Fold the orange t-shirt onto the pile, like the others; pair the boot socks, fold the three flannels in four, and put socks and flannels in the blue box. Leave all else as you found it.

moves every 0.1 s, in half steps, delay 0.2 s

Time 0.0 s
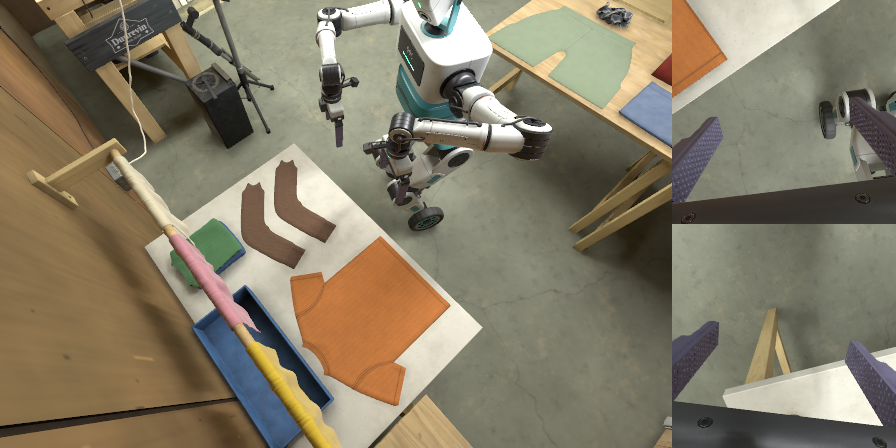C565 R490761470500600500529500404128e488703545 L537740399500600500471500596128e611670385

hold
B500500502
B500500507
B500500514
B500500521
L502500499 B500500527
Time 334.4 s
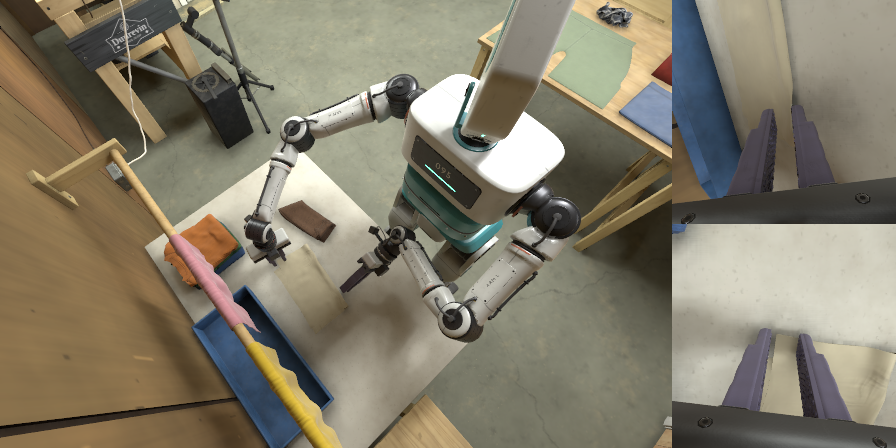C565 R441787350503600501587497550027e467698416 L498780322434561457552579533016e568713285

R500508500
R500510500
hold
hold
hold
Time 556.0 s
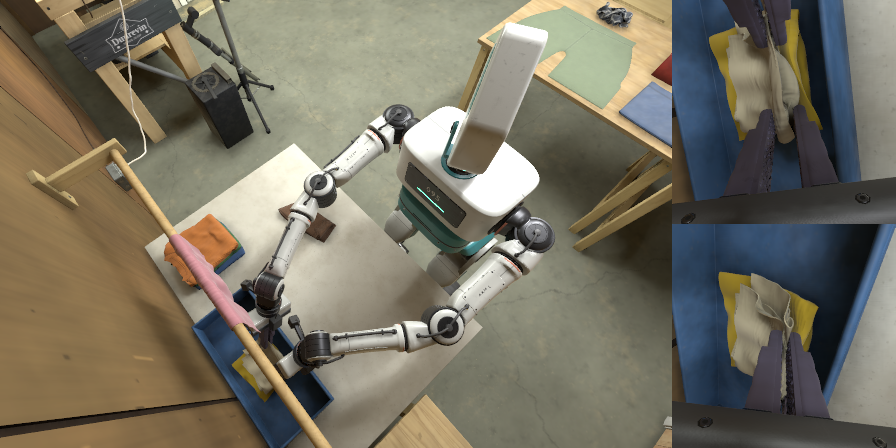C565 R439772278481588457568544559006e483709376 L452772263454588488568544559020e558715284

R502492503 L502492503
R505488504 L505490504
R506486505 L507486502
R506482505 L506482505
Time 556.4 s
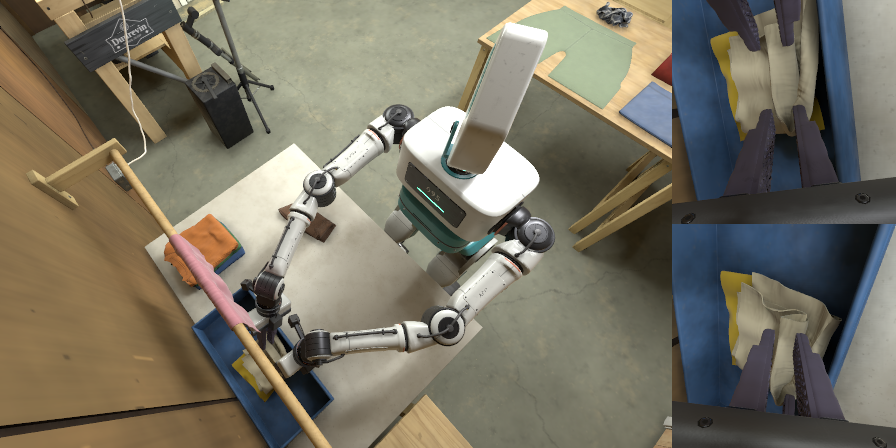C565 R439771279481588457568544559020e482708376 L452771264454588488568544559020e558714283

R508480507e487482512 L508480507
R508478507 L509478508
R509476508 L510474507
R510474507 L510472507
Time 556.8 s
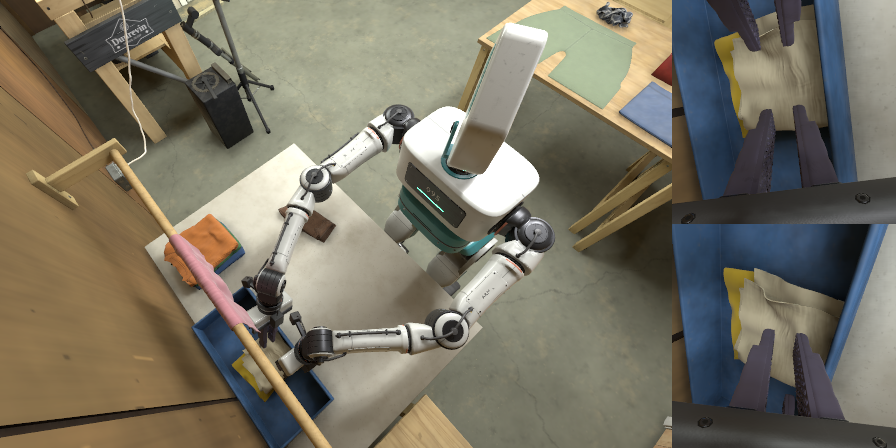C565 R440767280481588457568544559020e480706379 L454767265454588488568544559020e560713281

R510472510 L509472508
R512472509 L510474507
R508478507 L508480507e508484491
R505486504 L505486506
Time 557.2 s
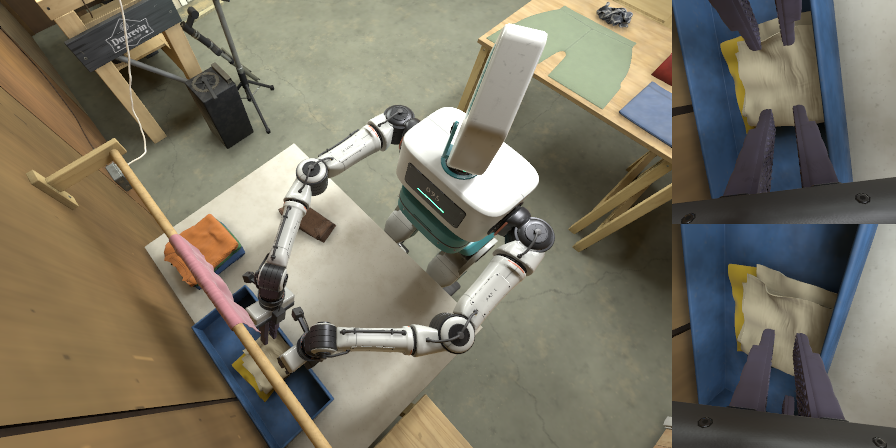C565 R443761281481588457568544559020e477702383 L456761266453588488568544559020e562711279

R505486504 L505486504
R506482505 L508482504
R506484505 L506484505
R504490505 L504490505
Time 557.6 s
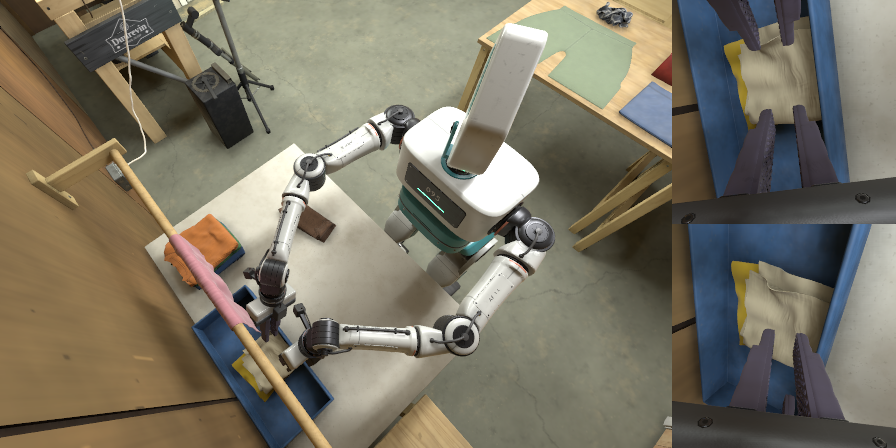C565 R444757283481588457568544559020e476700385 L457758268453588488568544559020e563709277

R501496502 L501496502
L500498500
hold
hold
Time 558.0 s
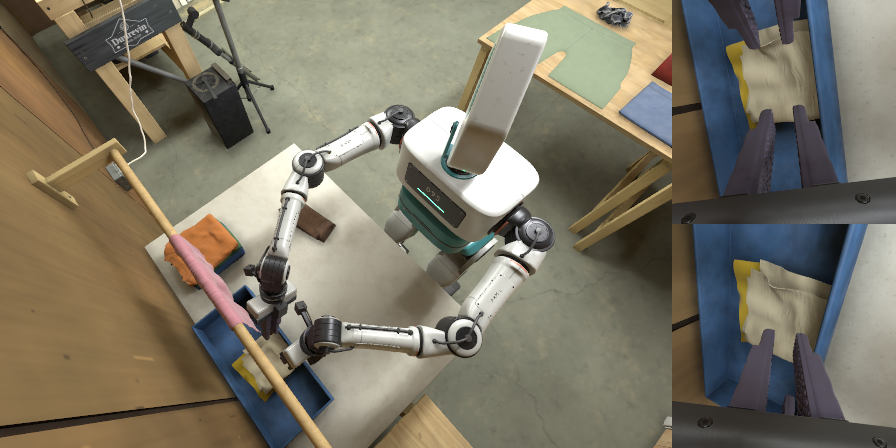C565 R445755284481588457568544559020e475699386 L458755268453588488568544559020e564708276

R506500505 L506498505
R512500513498500501504 L513498510498500501504
R521496524 L523494520498500504500
R529494536498500501507 L533492531496500505507
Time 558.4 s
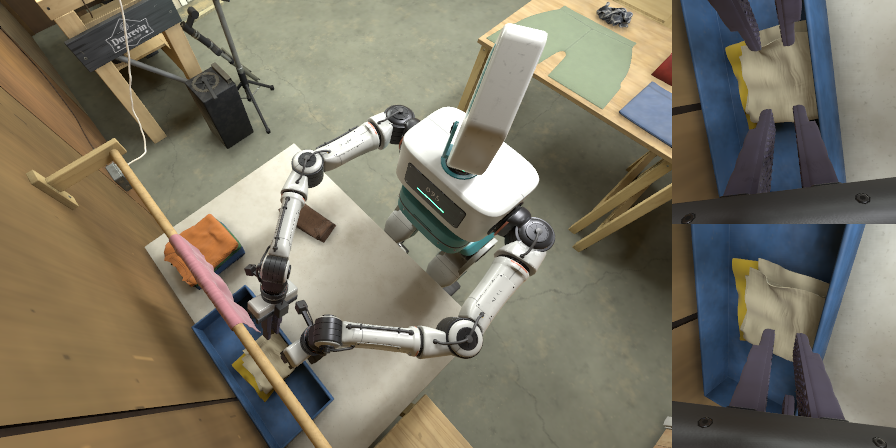C565 R446755284481588456568544559020e475699386 L459755269453588488568544559020e564708276

R533490545497500502500e473482558 L539486539496500505500
R533486551497500502503 L538484541496500505503
R527484550500500503500 L533480538494500505500
R519482546500500503503 L528478534494500505503
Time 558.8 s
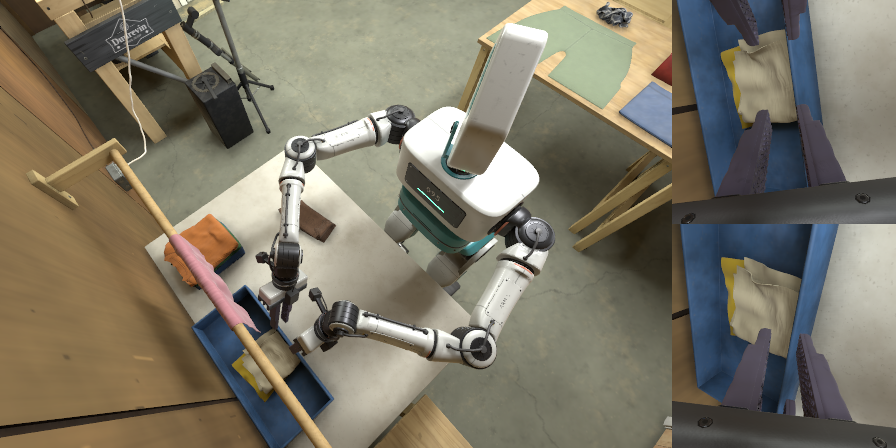C565 R452753293479586454567547558030e470696397 L466752276450585485566549557030e571709271

R508478544501502504500 L520472530491498504500
R501472544505504506503 L513470528488494504503
R493464545506504508500 L507466530487494502500
R487460550506504508503 L504460529487494502504
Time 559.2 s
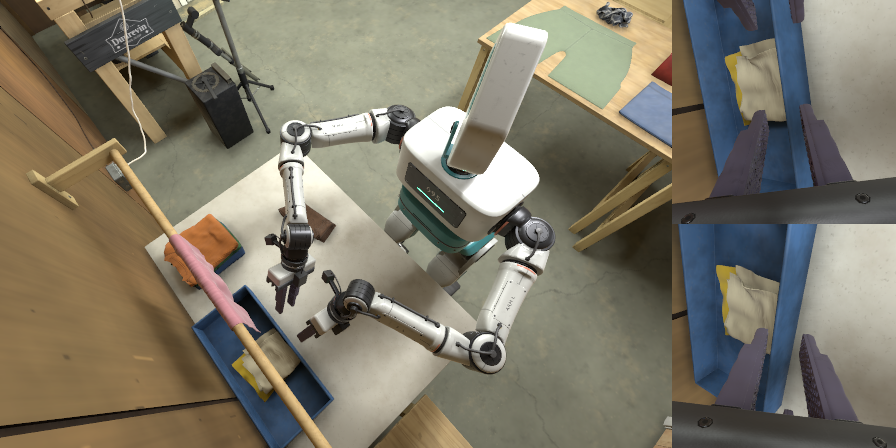C565 R455748303475585454566550557036e466693408 L472747283446582479563555555036e575708268

R481454554506506508500 L500456530485492504500
R478450554506506508503e500470537 L498452531485492504503
R475448551506506508500e504464532 L496450528484494502500
R474446549508506507503e504470529 L494450525484494502503
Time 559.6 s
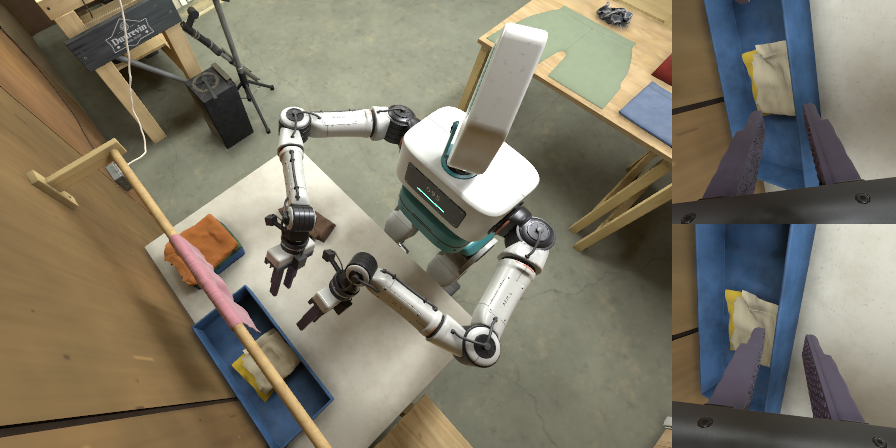C565 R452739314468585459565551556042e465688415 L472738290446577467558563552043e571703271

R475446544508506507500e505476524 L493452520487492502500
R473446538505506506500e506476521 L490450517487492502500
R475446531 L491450514491496504500
R475446526 L491452512494500505500
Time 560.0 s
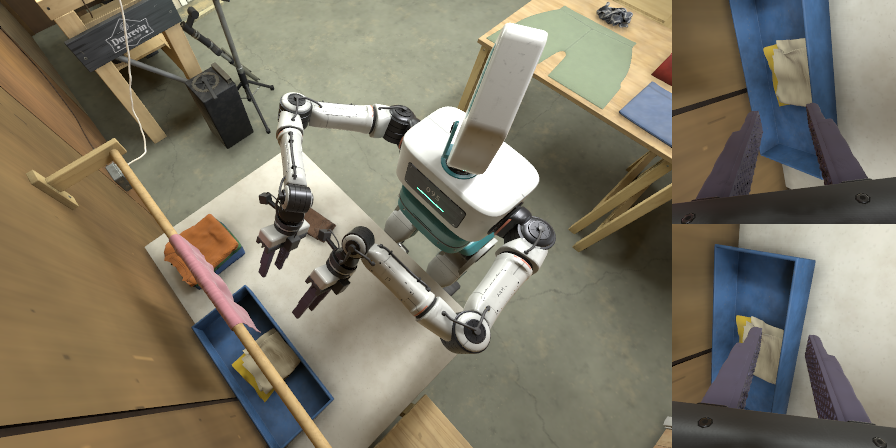C565 R447727324461585464564553556045e466681422 L471727295446572456554569548046e564696277

R475448524501500502500 L490452510496500505500
R476446521500500503504 L489450508496500505503
R474444519 L489450508495500504500
R474442519 L489448508496500505504e495468516
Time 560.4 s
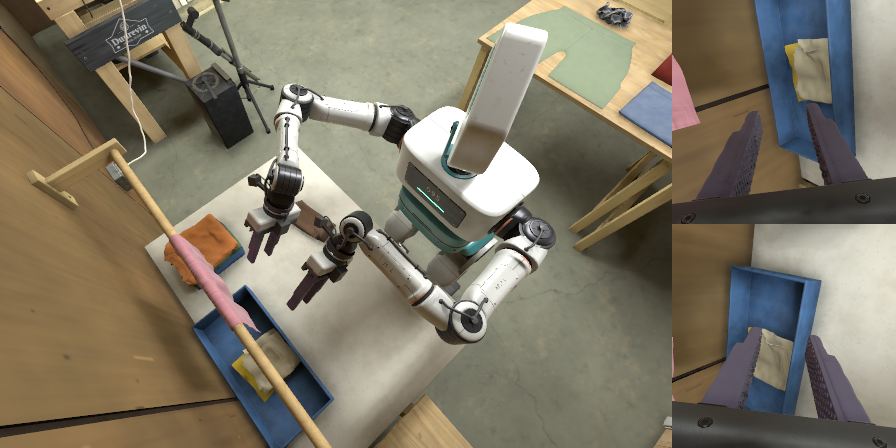C565 R441715330460585465564553555045e467678426 L469716298444568452551573545046e561690281

R472442516 L489448506496500505500
R472440513 L488448504495500506505
R473442510 L487448502496500505500
R472440509500500503503e513472490 L486448501496500505500
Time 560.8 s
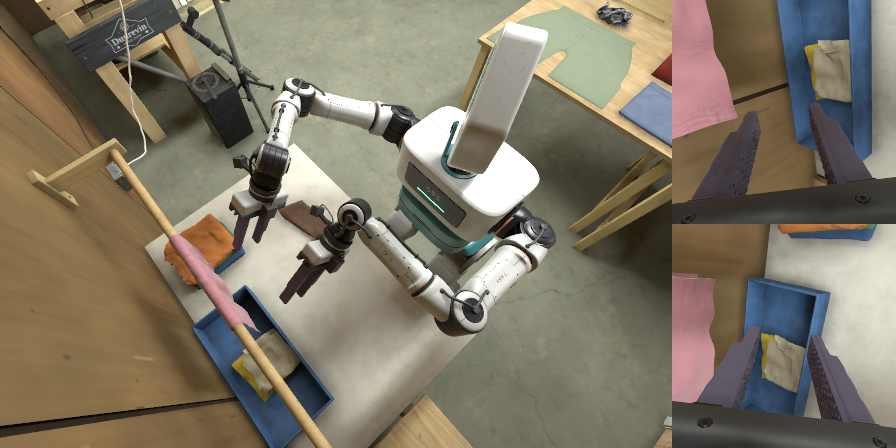C565 R436704333460584465564554555049e468674427 L467706299443565450549576543049e559683285

R472442503 L487450500495500504500
R474446502 L487454500495500504500
R477458500 L486462498496500505500
R482466499 L489472496
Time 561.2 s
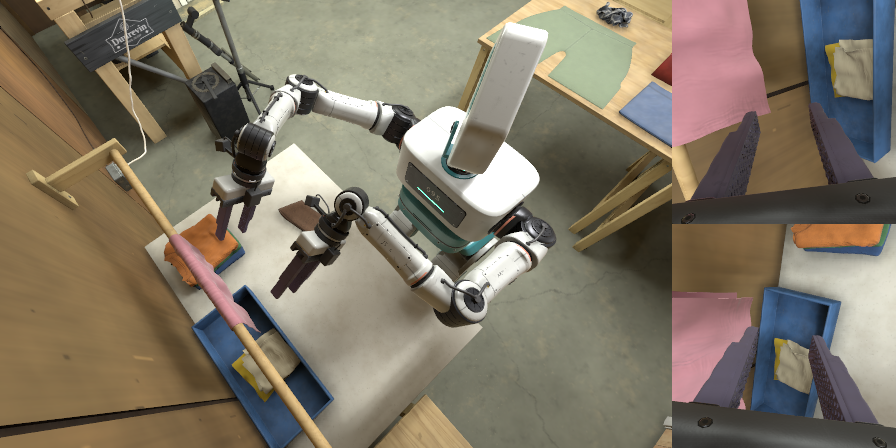C565 R429690335459584465563554555052e471669425 L464693299440561448546579540051e558678288

R489478498 L493480498
R493486498 L497488500498502501500
L497494500
R500498500 L499498498
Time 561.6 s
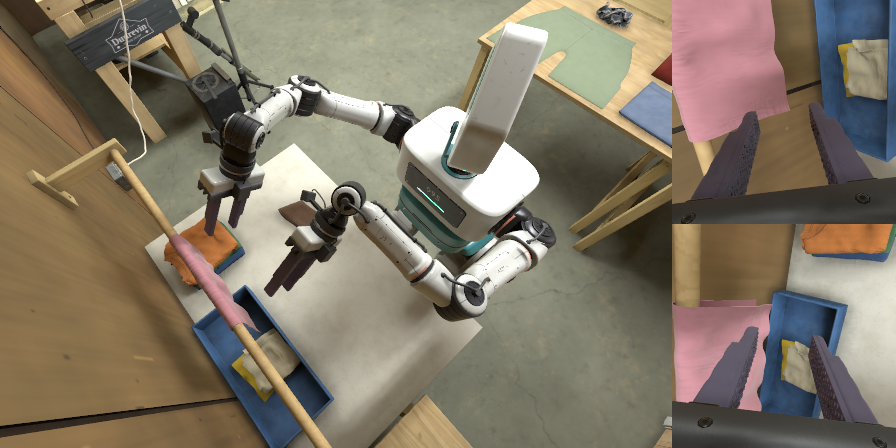C565 R426683335459584465563554555052e473666420 L462688299439560447545580539051e558675291

hold
hold
R500498500
R500492500e501490502 L500492500e503488500
R500478500e501476502 L500478500e503474500
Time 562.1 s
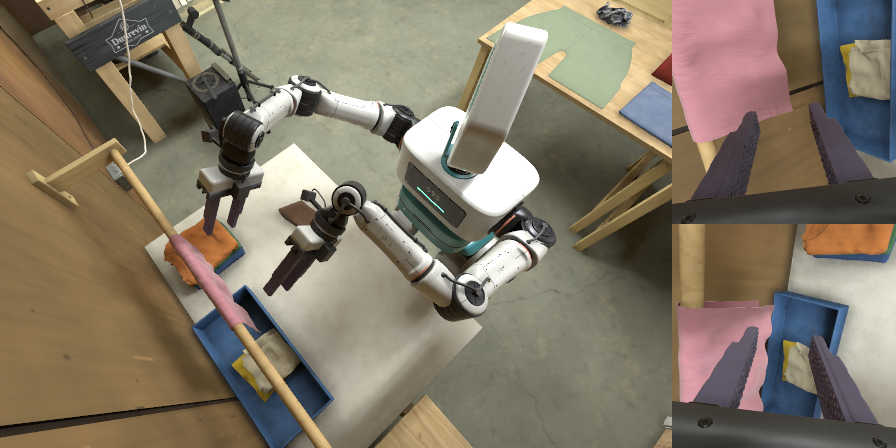C565 R426683335459584464563555555052e473665420 L461687299439559448545581538051e558675291

R500462500e500464500 L502462499e500464500
R500452500e502456496 L500452500e500456503
R500452500e504454495 L500452500e500454503
R500456500e502458499 L501458502e500458503
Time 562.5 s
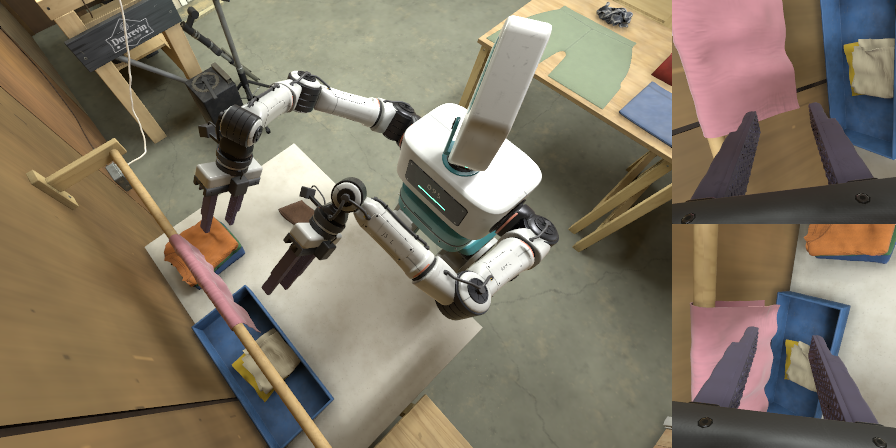C565 R426678335459584464563555555052e473661420 L461682299439559447545581538051e558670291

R500458500e500460500 L500458500e498460501
R500462500e498460501 L500460500e500460500
R500462500e498460501 L500462500e500460500
R500462500e498460501 L500462500e500460500
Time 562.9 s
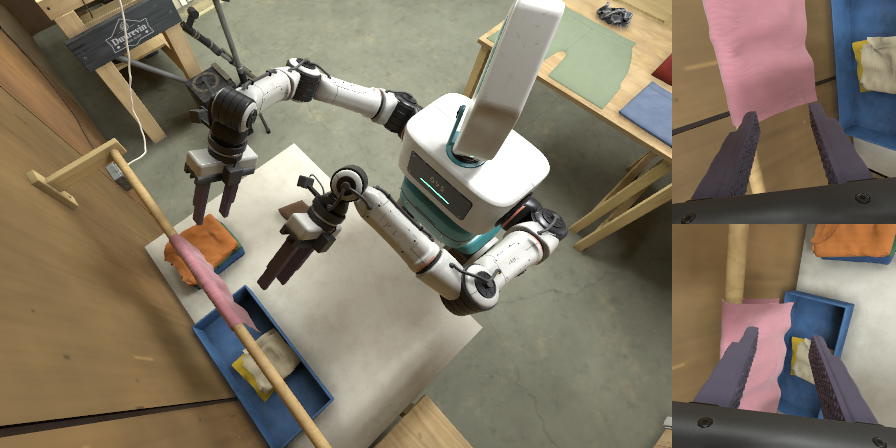C565 R426667335459584464563555555052e474651419 L461672299439559448545581538051e558660292

R500460500e500460500 L500460500e500460500
R500466500e498462501 L500466500e499462498
R500478500e496470505 L500478500e499470496
hold
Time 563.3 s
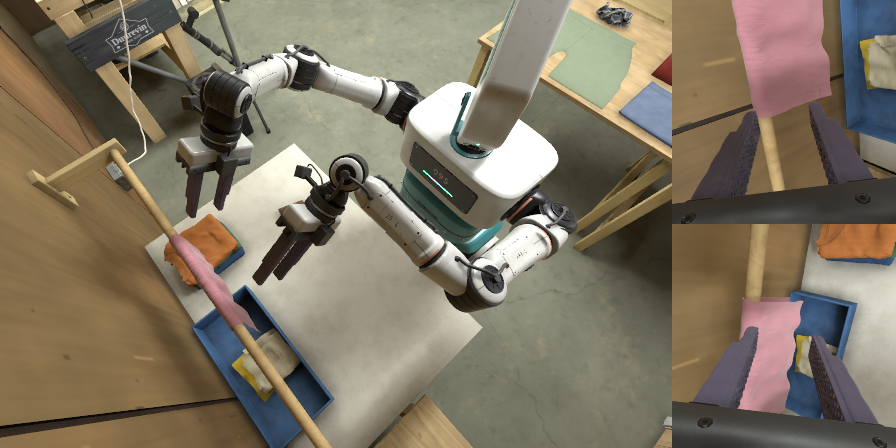C565 R426660335459584464563555555052e474642419 L461665299439559448545581538051e558652291

hold
hold
hold
hold
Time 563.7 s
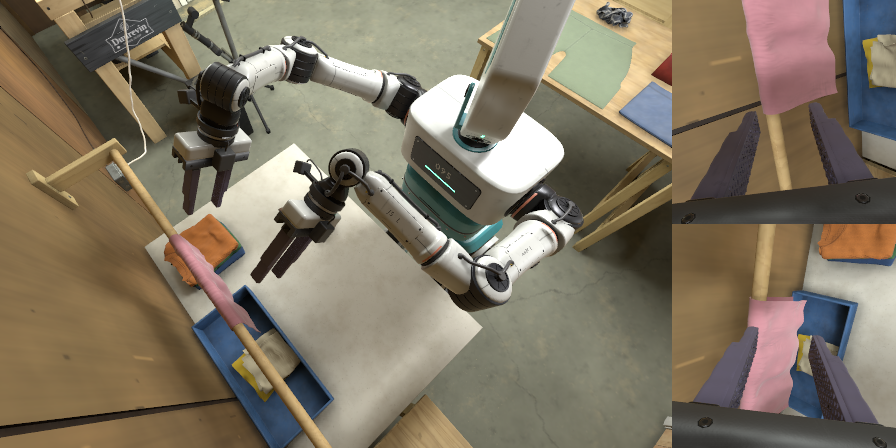C565 R426656335459584465563554555052e473638420 L462661299439559447545581538051e558648291

R496498495 L496500498
R490500490 L491502492
R480502483 L482506483
R474504475 L476510478
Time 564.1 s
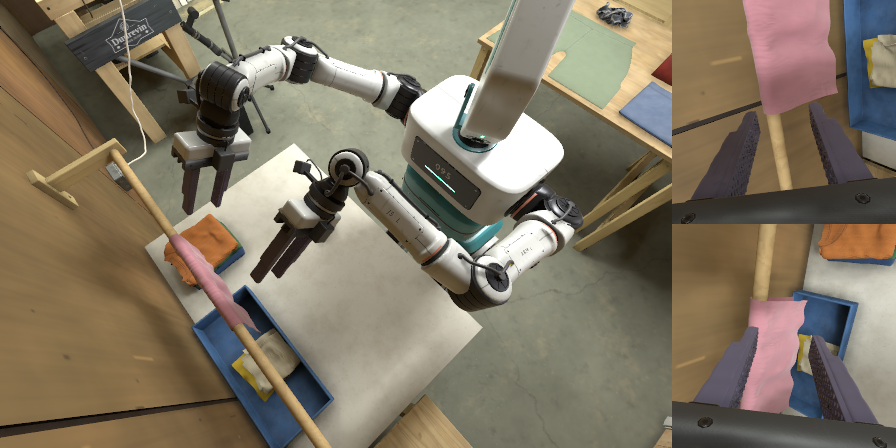C565 R425656335459584464563555555052e473638420 L461661299439559447545581538051e558648291

R471506474 L473512478
R472508476 L473510478
R473512478 L473510478
R476516478498500501500 L473510478
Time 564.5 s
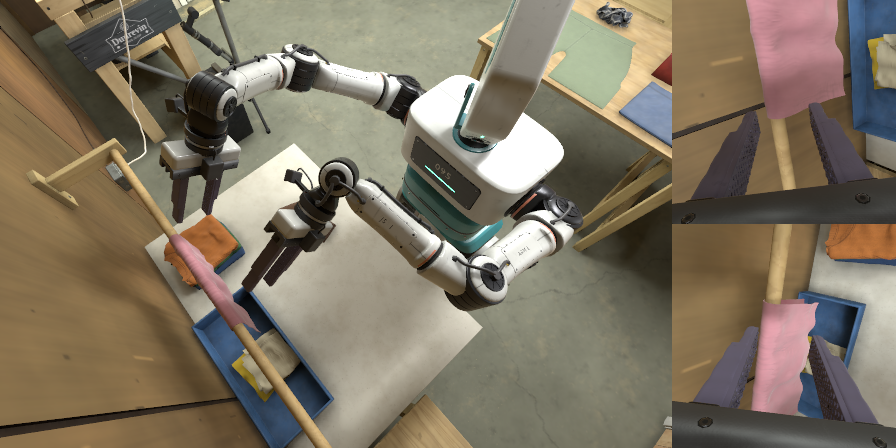C565 R421657331459584464563554555052e474639413 L457662295439559448545581538051e557650292

R480520483 L477508480
R483518488 L484506485498498501500
R491512492 L488504491
R496508495 L494502495
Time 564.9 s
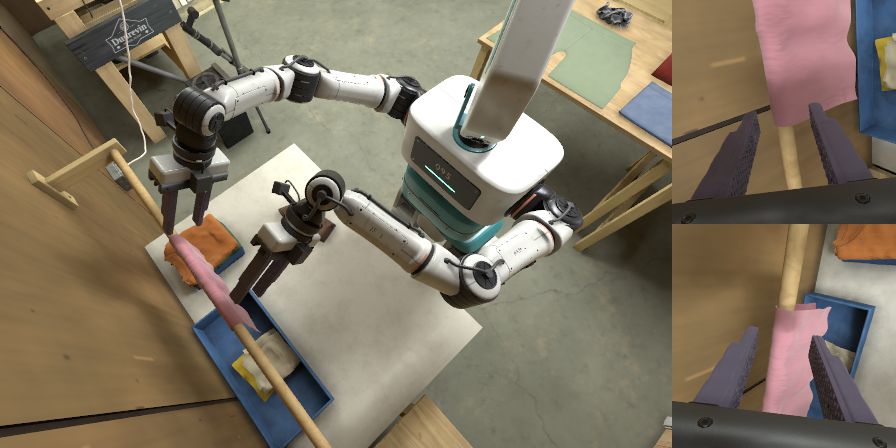C565 R416660326459584464563554555052e475641407 L452665290439559448545581539051e555651293

hold
hold
L498500501
hold
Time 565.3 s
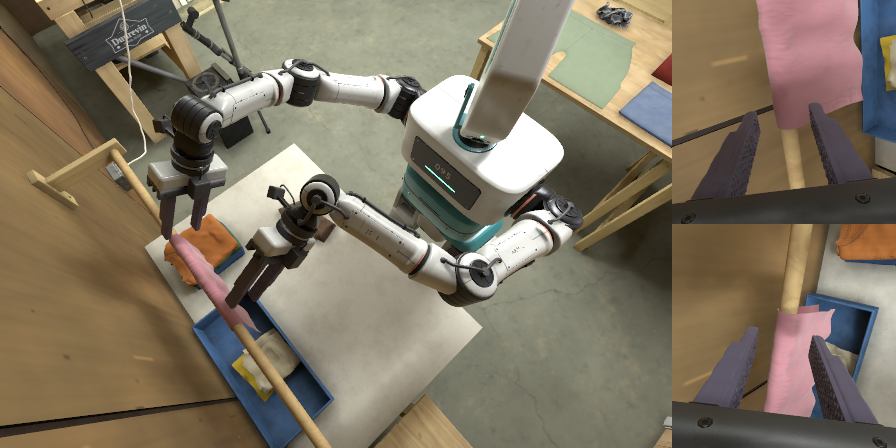C565 R414662324459584464563555555052e475642406 L449666288439559447544581538051e554652294

L500500500
hold
R497506500 L498502497
R493516498500502500500 L491510492503502500500
R490524493 L483516488
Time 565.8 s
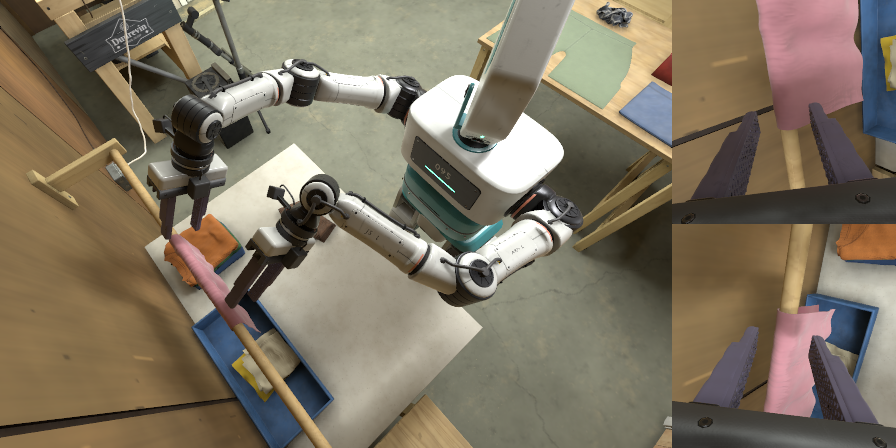C565 R414662324459584464563555555052e475642406 L449666288439559447544581538051e554652294

R485530486 L478520481
R482532486 L476524481
R481530484 L474524479
R485526486500500500494 L477520480498500501496
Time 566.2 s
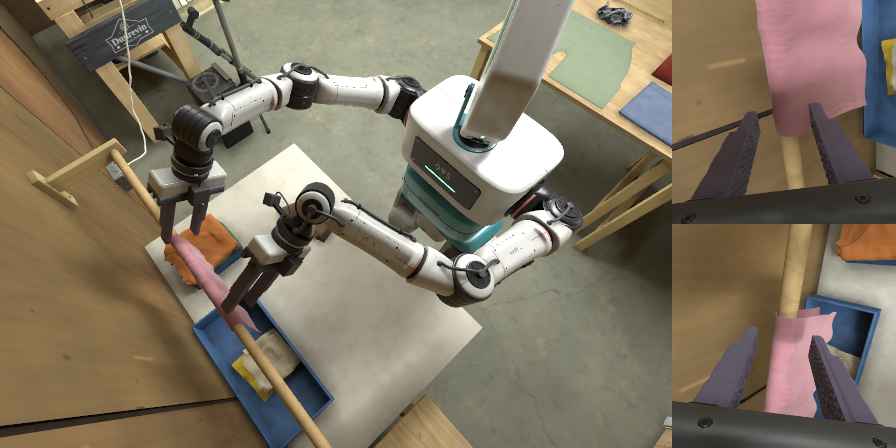C565 R412666323458584464564555554052e474644405 L447668286438559448544581539051e553654294

R489520488 L481518484
R492510493 L486514488500500500495
R496506498 L491510492
L494506495500500500495
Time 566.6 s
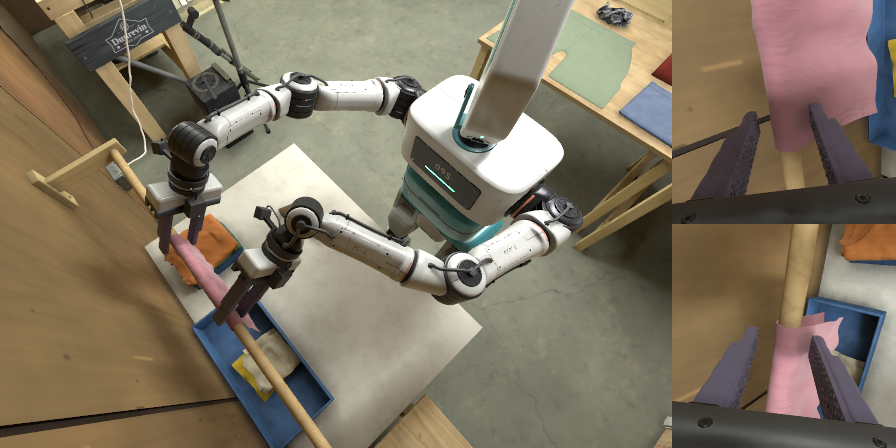C565 R408672320459584465564555554052e474647401 L442673282438559448544581539051e551657296

hold
hold
L501498502500500500495
R500500500500500500495
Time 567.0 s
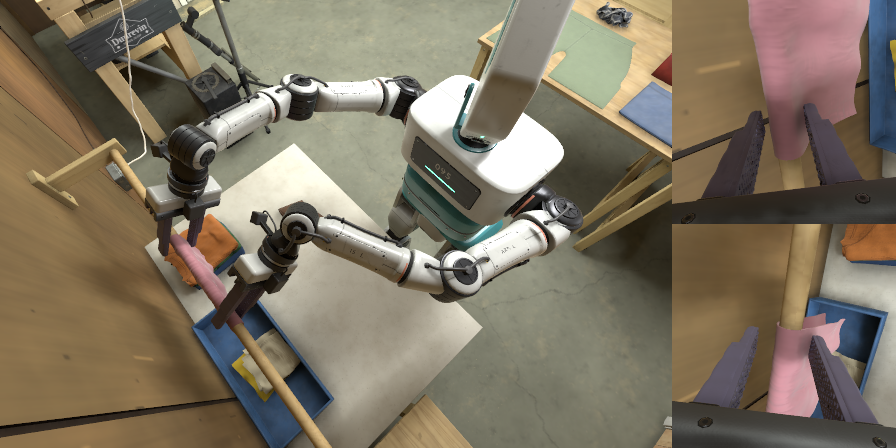C565 R408674319458584464564555554051e474647401 L440675280439559448545581539041e550658297

L500500500500500500495
R500500500500500500495
hold
R500500500500500500496
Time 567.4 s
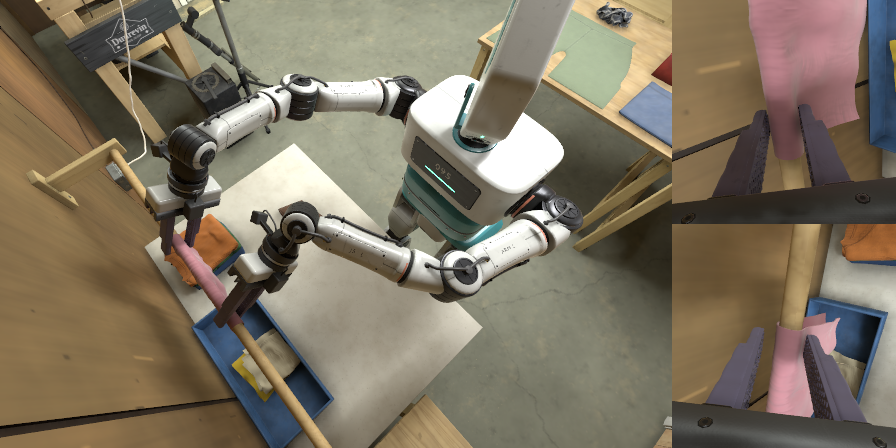C565 R408673320458584464564555554041e474647401 L440675280439559448545581539031e550658297

L500500500500500500495
R500500500500500500495
L500500500500500500495
R497496500500500500495
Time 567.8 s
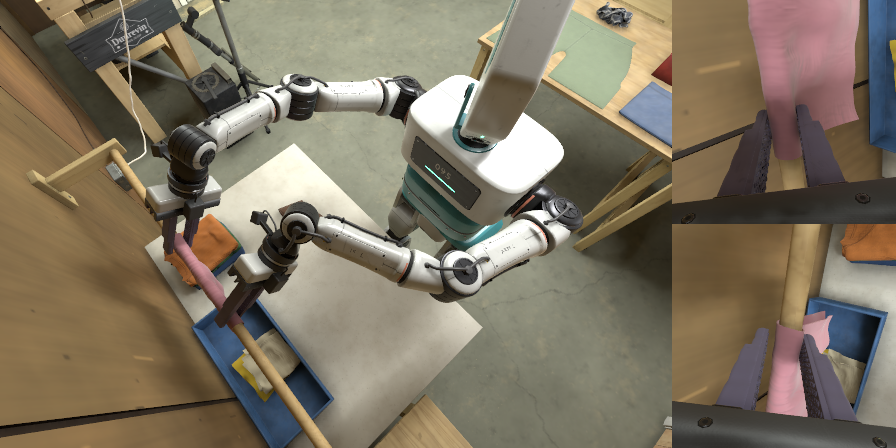C565 R408674320458584464564555554032e474647401 L440675280439559448545581539026e550658297

hold
R495496496498500501495
L500500500500500500495
R495494496498500501495
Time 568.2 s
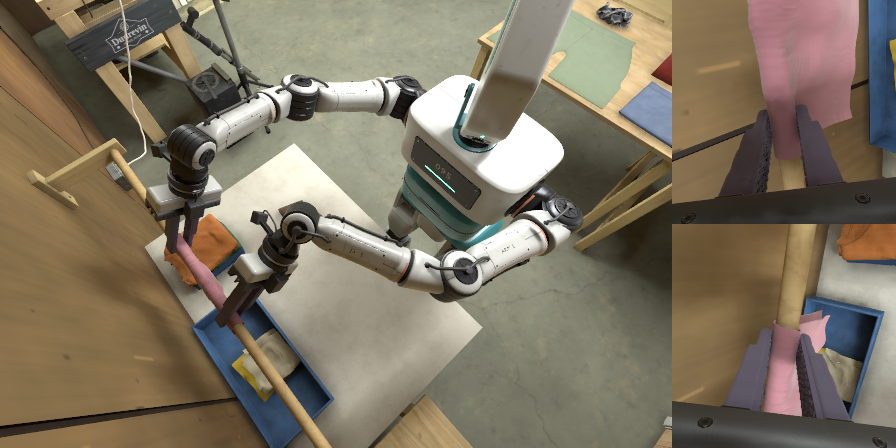C565 R408674320459585465564553555025e474647400 L440675280439559448545581539024e550658297

hold
R495494496498500504500
hold
hold
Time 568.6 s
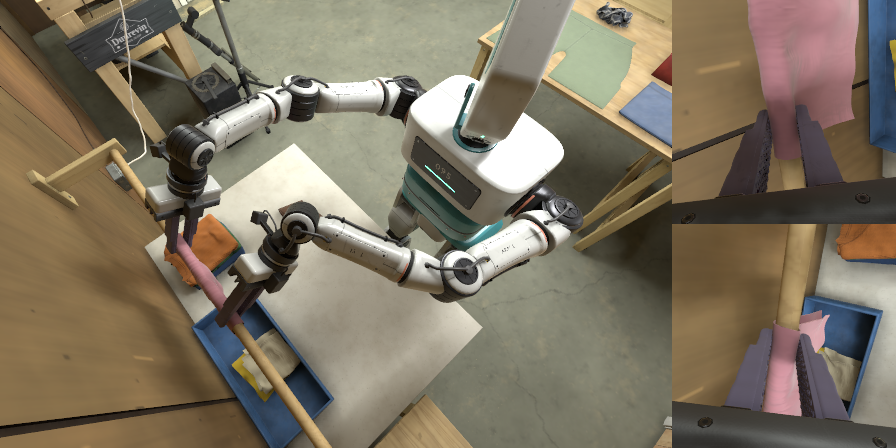C565 R408674320460585465565553555024e474647400 L440675280439559448545581539024e550658297

hold
hold
hold
R500500500500500500500
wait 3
R499500498500500500510
R495496496498500501508
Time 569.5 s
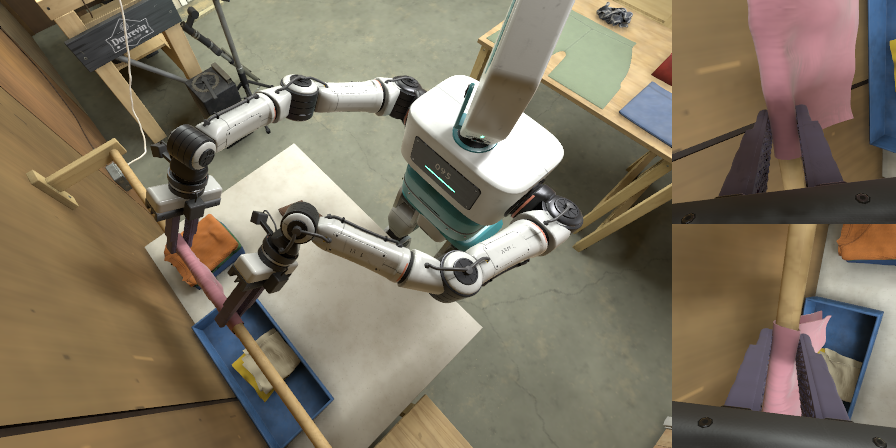C565 R408674320460585465564553555024e474647400 L440675280439559448545581539024e550658297

R495494496
hold
R495494496
hold
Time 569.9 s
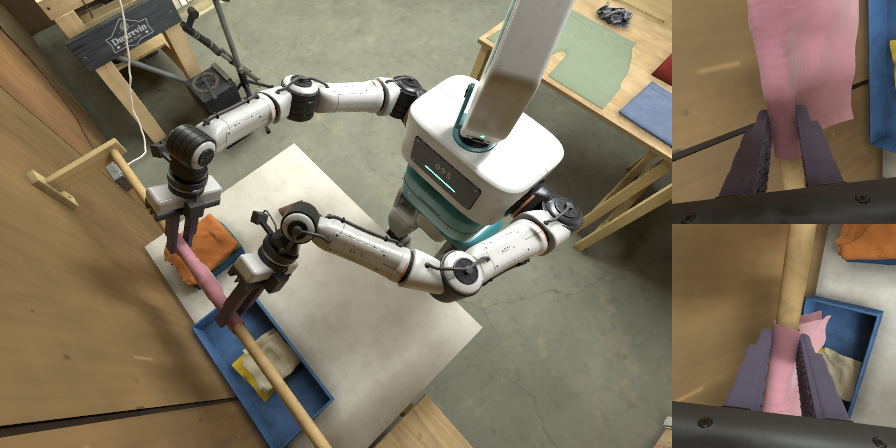C565 R408674320459584465564554555031e474647400 L440675280439559448545581539024e550658297

hold
R499498498
R498498497
hold
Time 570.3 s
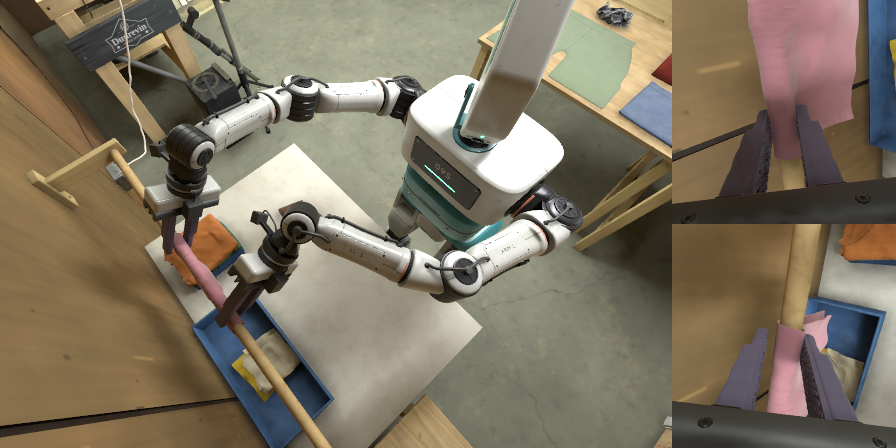C565 R408673320459584465564554555033e475647400 L440675280439559448545581539024e550658297

hold
R498502497
R496504495
R494506495
R494506495
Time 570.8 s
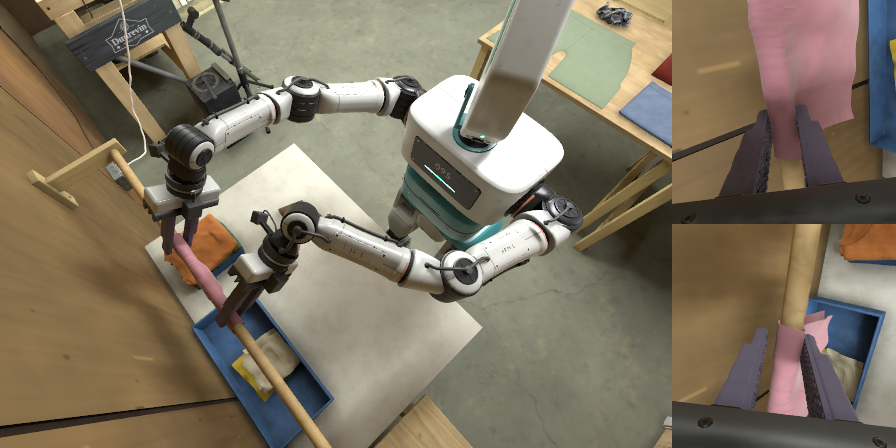C565 R407673320459584465564554555033e475647399 L440675280439559448545581539024e550658297

R494506495
R495506496500500503495
R497504500
R501504502498500501500
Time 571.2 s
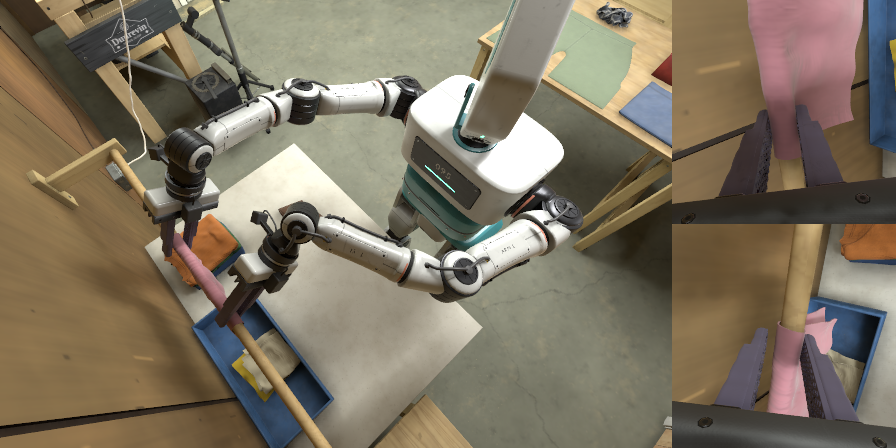C565 R407675319460584465564554555033e475648398 L440675280439559448545581539024e550658297

R502504503
R501502502500500500495
R501502502
R500500500500500500495
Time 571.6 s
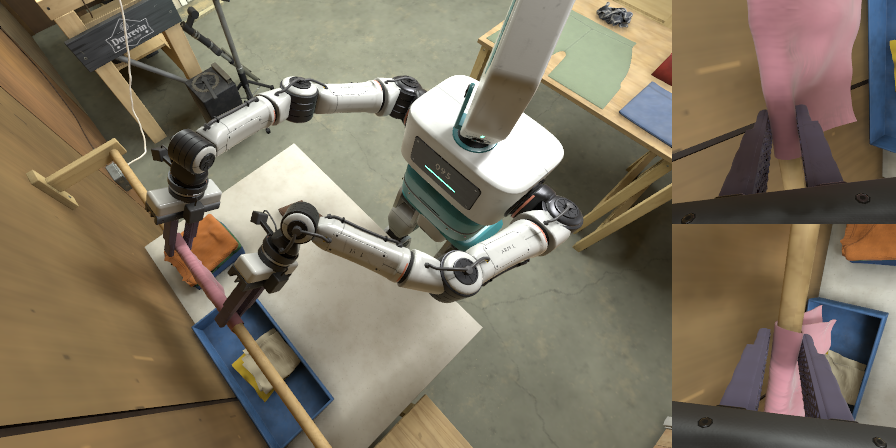C565 R407676319459584465564555554028e474648400 L440675280439559448545581539024e550658297

hold
R500500500500500500495
hold
hold
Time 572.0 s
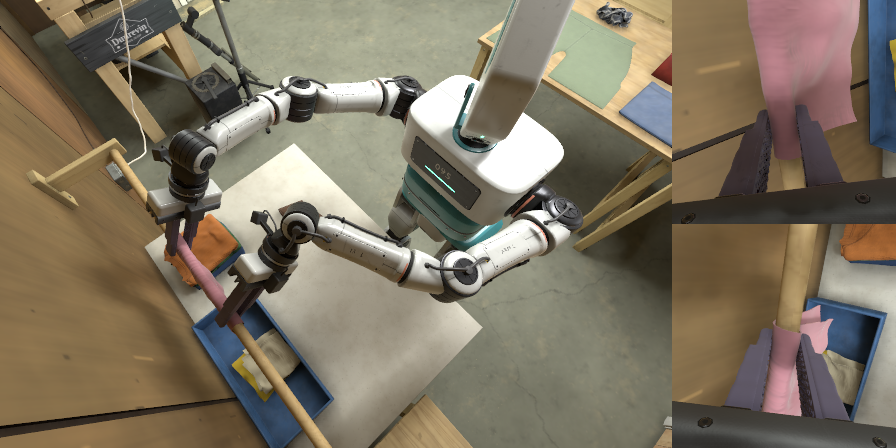C565 R407676319459584465564554555024e473649401 L440675280439559448545581539024e550658297

hold
hold
R501496502 L501498502
R502494503 L504496502
R504490505 L506494505
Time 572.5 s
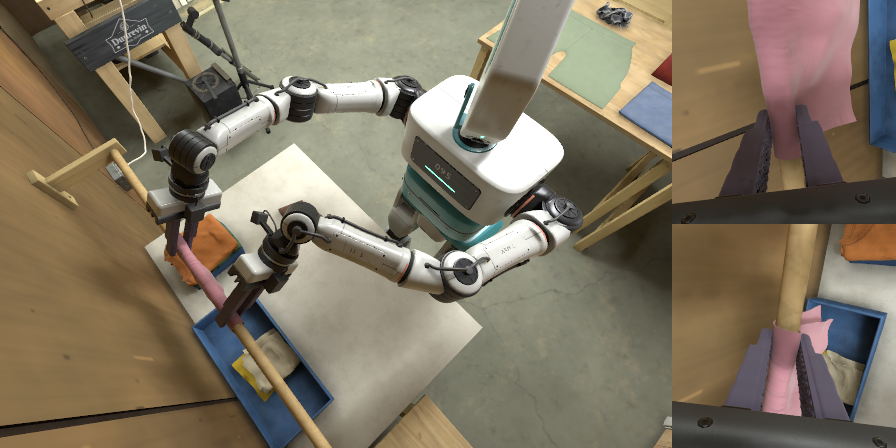C565 R407676319459584465564554555024e473649401 L440675280439559448545581539024e550658297

R506486505 L508492507
R508484507 L512490509
R508484507498500501500 L513488510
R506484505 L512490509
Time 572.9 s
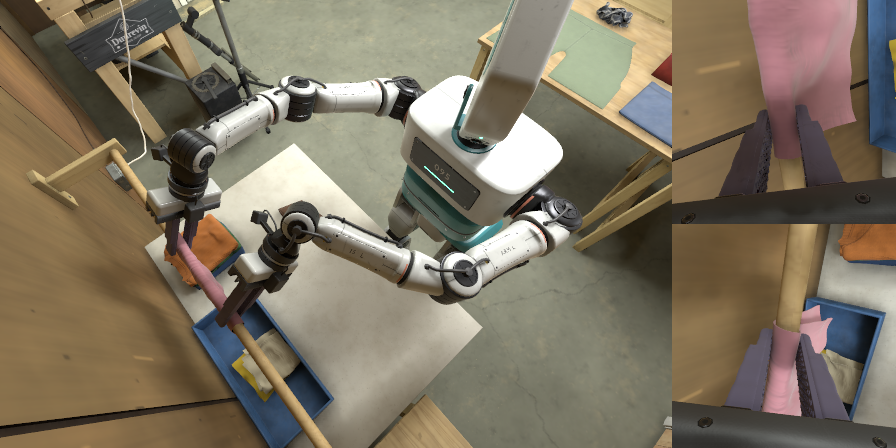C565 R408675319459584465564554555024e473648401 L440675280439559448545581539024e551657296

R506486505 L510490510
R506486505 L509492508
R506488505 L509492508
R507488502 L510490510
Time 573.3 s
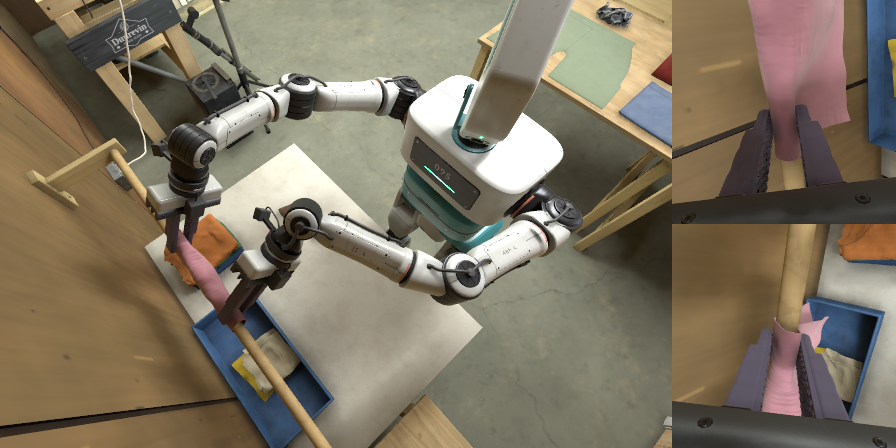C565 R408674320459584465564554555024e473647402 L441673281439559448545581539024e551657296

R508486504
R507486502 L509492508
R505488504 L509492508
R504490502498500501505 L509492508
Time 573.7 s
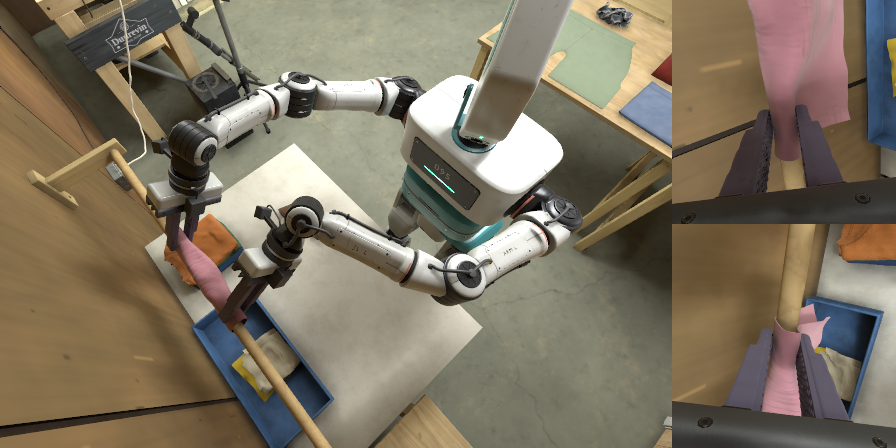C565 R409672321459584465564554555024e473647403 L442673282439559448545581539024e552656295

R501494502498500501505 L505494506500500500505
R498506501500500500505 L500500500500500500505
R498504501502500499505 L500502500500500500505
R500502500502500499505
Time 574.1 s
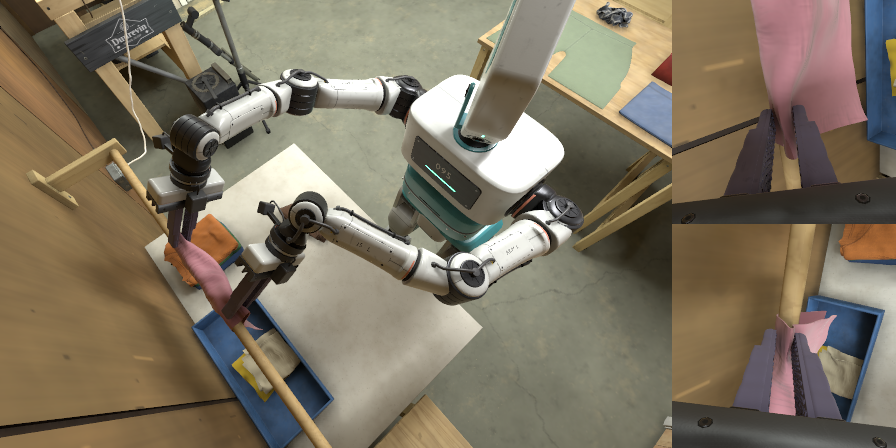C565 R410670321459584464564555554015e474646403 L443671283438559448544581539019e552656295

R499502498500500500505 L499502498500500500505
R499502498500500500505 L499502498500500500505
R497504500500500500505 L498504497502500499505
R497504500500500500505
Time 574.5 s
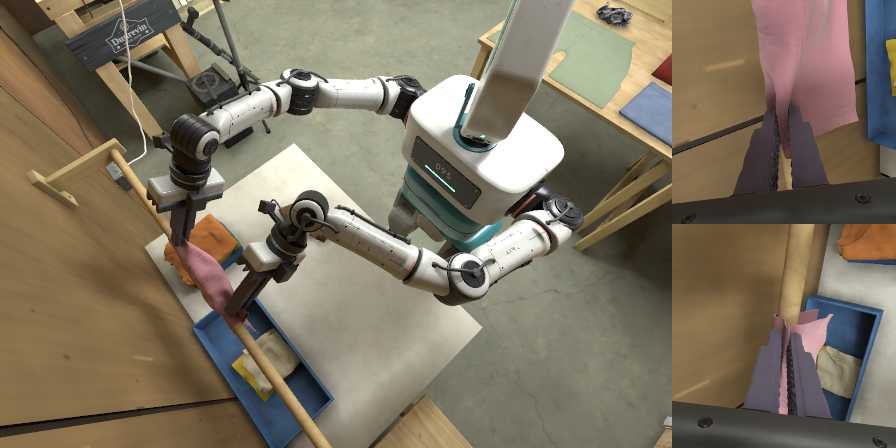C565 R410670322459584464564555554005e474646403 L444671284438558447544581538010e552656295

R497504500500500500505 L498506497500500497505
hold
R498504497502500499505 L498510497502500499505
hold
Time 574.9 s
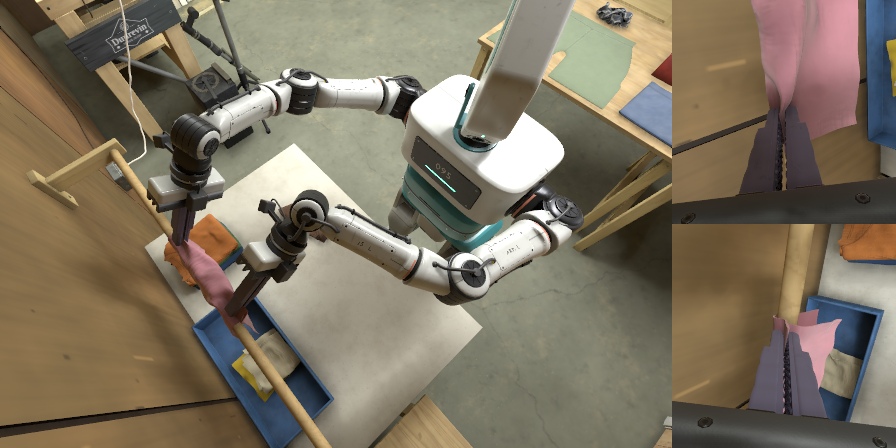C565 R410670322458584464564555554003e473646403 L444670284438559448544581538005e552656295

L498508497500500497505
hold
L496506495
L496506495500500500500
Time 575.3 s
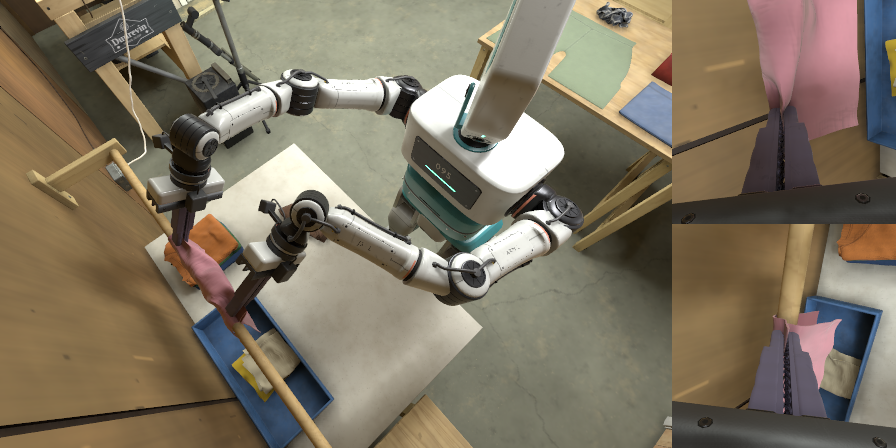C565 R410670322459584465564554555003e474646403 L444671284438559448545581538003e552656295

hold
hold
hold
hold
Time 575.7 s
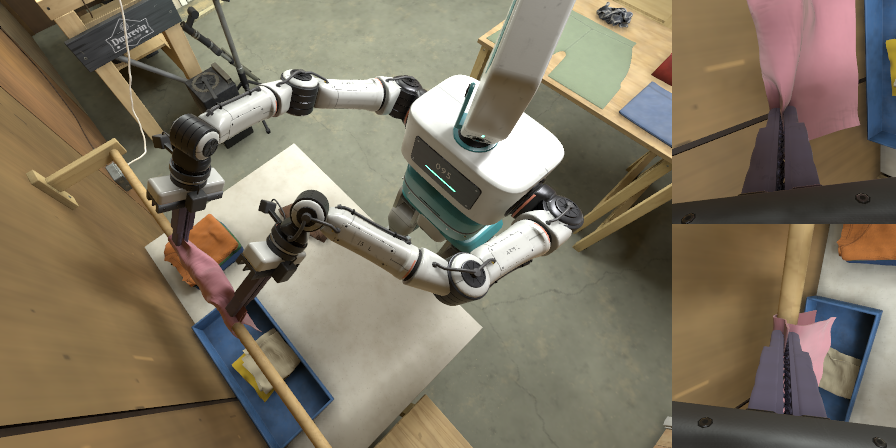C565 R410670322459584465564554555003e474646403 L444671284438559448545581538003e552656295

hold
R500500500500500500490 L499502498502500499490
R501496502 L503500500
R502492503 L504498502
